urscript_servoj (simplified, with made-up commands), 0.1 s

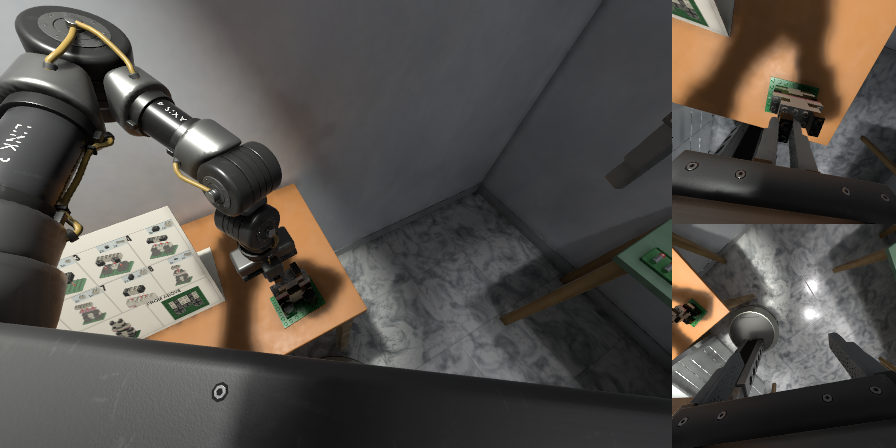R joints 159 47 -128 126 -81 44 147, 371 -350 521, 0 0 -100, 18 -98 0, 110. L joints 96 19 -117 138 -69 -14 64, 335 165 194, 0 0 -100, 62 -78 0, 14. Torso joints 835. Camera 121 7 738, 55 6 -83, 10 -99 0
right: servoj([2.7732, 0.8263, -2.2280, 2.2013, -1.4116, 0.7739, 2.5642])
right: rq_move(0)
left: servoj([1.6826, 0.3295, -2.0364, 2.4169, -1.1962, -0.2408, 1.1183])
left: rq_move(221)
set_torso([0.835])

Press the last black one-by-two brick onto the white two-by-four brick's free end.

right: servoj([2.7720, 0.8253, -2.2280, 2.2000, -1.4113, 0.7739, 2.5639])
left: servoj([1.6605, 0.3306, -2.0449, 2.4010, -1.1956, -0.2608, 1.1028])
left: rq_move(254)
